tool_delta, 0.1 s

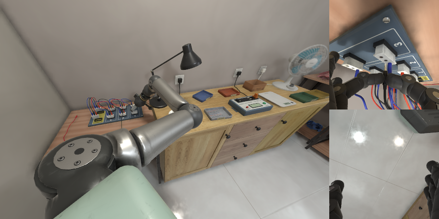R 480 557 -187, 0 100 0, -71 0 71, 126, tips 0 -75 145, 23 74 147, 0 74 147, -23 74 147. L -228 495 643, -60 77 23, -36 0 -93, 1, tips 0 12 129, 23 -76 146, 0 -7 131, -23 -77 145. Base. Head 45 38. Camera 552, 0 62 79, 100 0 0

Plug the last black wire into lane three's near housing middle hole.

R500500500500500500500 L506500507500500500499t500493496i500500500m500513491r500500500 B500500500
